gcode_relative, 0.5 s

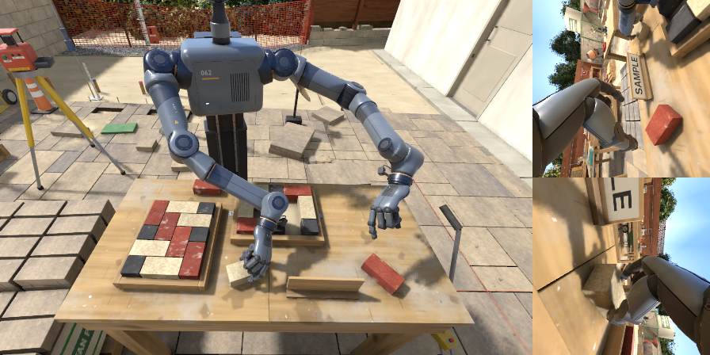R 646 -32 42, 11 -70 -70, 99 4 11, 37, tips 17 9 124, 27 81 125, 6 44 75, -13 41 67. L 688 389 176, 58 11 -81, -26 96 -6, 51, tips 17 0 124, 28 -92 125, 6 -44 75, -13 -40 67. Base. Camera 998 -85 759, -70 20 -68, 24 97 4

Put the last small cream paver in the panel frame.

T1 G91 G1 X0.0 Y0.0 Z0.0 A0.0 B0.0 C0.0 S18.4
T1 M100 (thumb) 0.7 25.1 -4.0
T1 M100 (index) -2.4 -25.5 -5.9
T1 M100 (middle) 0.0 -0.3 -2.7
T1 M100 (ring) 0.2 0.0 -3.1
T2 G91 G1 X51.7 Y2.5 Z-71.4 A-1.5 B-0.8 C11.8 S50.9
